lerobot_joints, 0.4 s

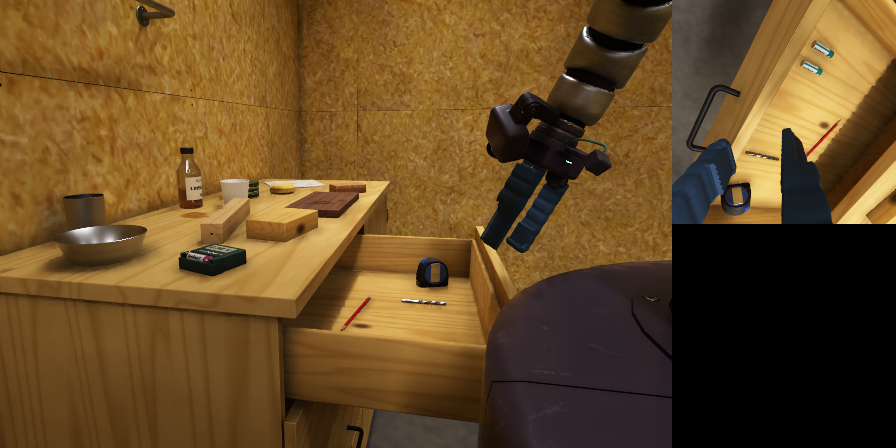R joints -27 16 30 14 -12 21 -56, 625 55 190, 6 42 -91, -64 71 28, 54. Torso joints 221. Camera -113 163 369, 95 21 -21, 21 -98 -1
{"j1.pos": -26.8, "j2.pos": 16.2, "j3.pos": 29.6, "j4.pos": 14.4, "j5.pos": -11.7, "j6.pos": 21.3, "j7.pos": -56.3, "grip.pos": 46, "t1.pos": 220.6}

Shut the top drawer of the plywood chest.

{"j1.pos": -20.6, "j2.pos": 19.0, "j3.pos": 29.5, "j4.pos": 12.1, "j5.pos": -1.2, "j6.pos": 21.7, "j7.pos": -46.8, "grip.pos": 46, "t1.pos": 219.4}
